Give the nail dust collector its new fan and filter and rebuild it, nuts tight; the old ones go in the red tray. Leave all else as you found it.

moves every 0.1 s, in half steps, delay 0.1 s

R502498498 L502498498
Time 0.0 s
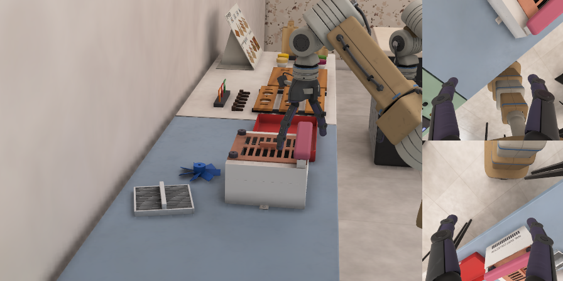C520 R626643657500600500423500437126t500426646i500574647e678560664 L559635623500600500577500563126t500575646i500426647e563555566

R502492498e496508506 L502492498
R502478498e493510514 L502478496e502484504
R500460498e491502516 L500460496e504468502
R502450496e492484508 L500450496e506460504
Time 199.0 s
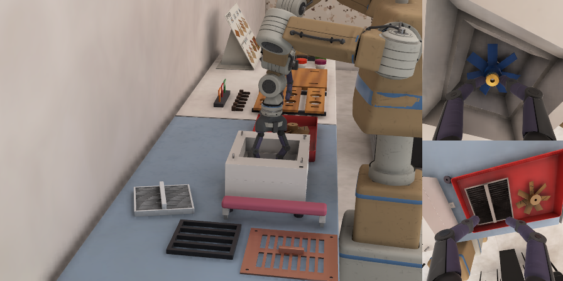C520 R565656773500600500542500591048t500467646i500532646e602565805 L547680695500600500590500543026t500521646i500479646e545578650

L502498498500390500500t500501500
L502498498500388500500i500499500
L502498498500388500500t500501500
L502498496500390500500t500502500i500499500
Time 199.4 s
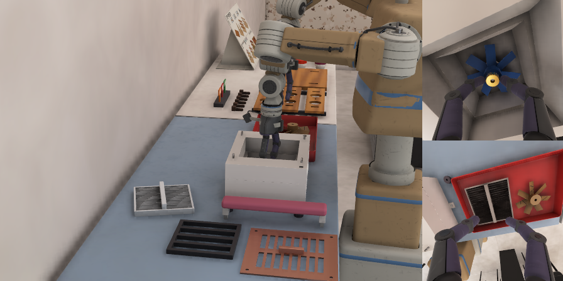C520 R565656773500600500542500591048t500467646i500532646e602565805 L547680695500600500528500596028t500522646i500478646e544584648

L502498496500390500500i500499500
L502496498500388500500e500512498
L502496498500388500500e502498506
L502498498500390500500
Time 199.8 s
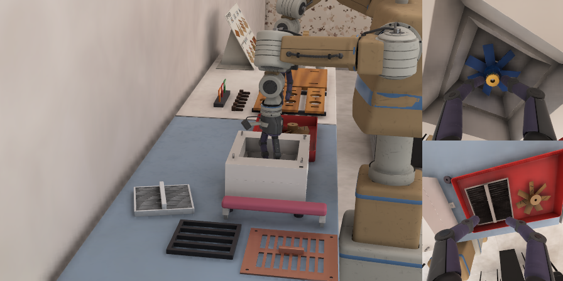C520 R565656773500600500542500591048t500467646i500532646e602565805 L547680695500600500448500586030t500524646i500477646e544587647

L502498498500388500500e502500504
L502498496500390500500
L502496498500388500500e502498504
L502498496500388500500e502496506
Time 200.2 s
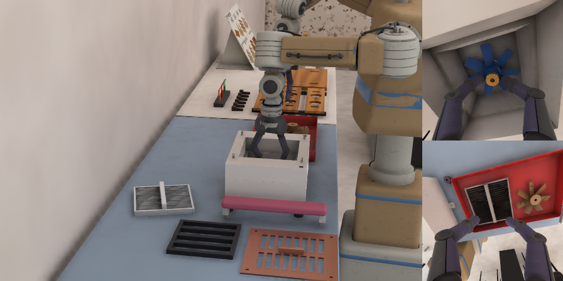C520 R565656773500600500542500591048t500467646i500532646e602564805 L547680695500600500402500519030t500524646i500477646e544587647

L502498498500388500500e502496506
L502498498500388500500e502502504
L502496498500390500500e502498502
L502496496500388500500
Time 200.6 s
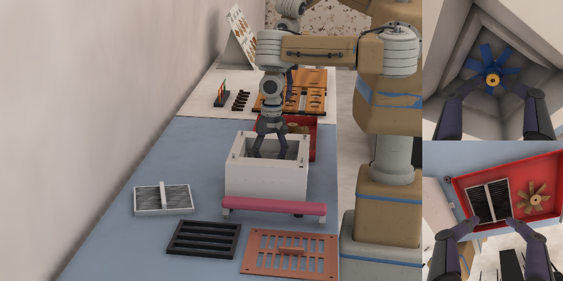C520 R565655773500600500542500591048t500467646i500532646e602564805 L547680695500600500420500440030t500524646i500477646e544586647

L502498496500388500500e500502500
L500498496500388500500e500498502
L502496498500390500500e500500502
L502496498500386500500e502498504
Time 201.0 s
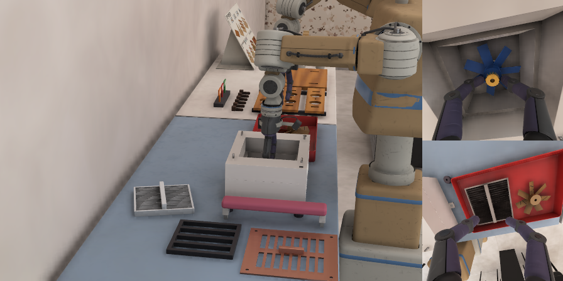C520 R565656773500600500542500591048t500467646i500532646e602565805 L547680695500600500491500400030t500524646i500477646e544587647

L502498498500388500500
L502498498500390500500t500496500i500505500e502500500
L502500496500388500500
L500496496500398502500
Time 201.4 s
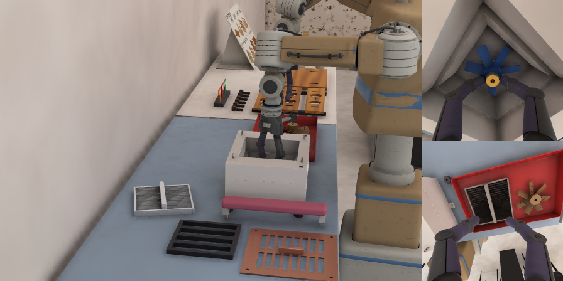C520 R565656773500600500542500591048t500467646i500532646e602565805 L547680695500600500568500427025t500521646i500480646e544588647

L500498496500434500500t500496500i500505500
L500498496500474500500t500496500i500501500
Lt500484494i500523490
Lt500470483i500543472
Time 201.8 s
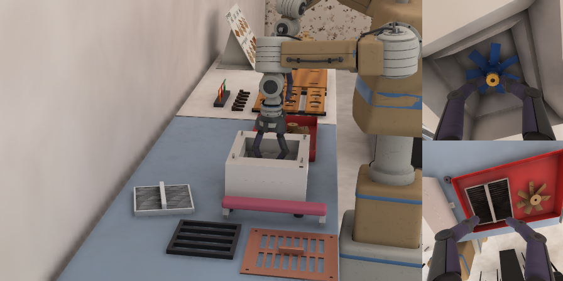C520 R565656773500600500542500591048t500467646i500532646e602565805 L547680695500600500587500450020t500519646i500482647e544590646

L502498498502510500500t500465479i500549464
L502496500502548500500t500470482i500544470e502480508
L504496500500588500500t500470483i500544471
L504496500500608500500t500469482i500545469
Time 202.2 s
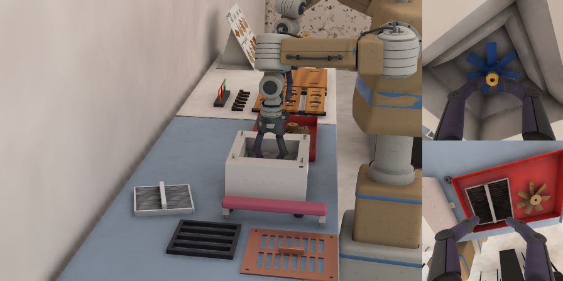C520 R565655773500600500542500591048t500467646i500532646e602564805 L547681694500600500566500425017t500517645i500483646e544587647

L504496500502614500500i500546469
L504494500502614500500
L504496500500614500500e507472514
L506496498500614500500
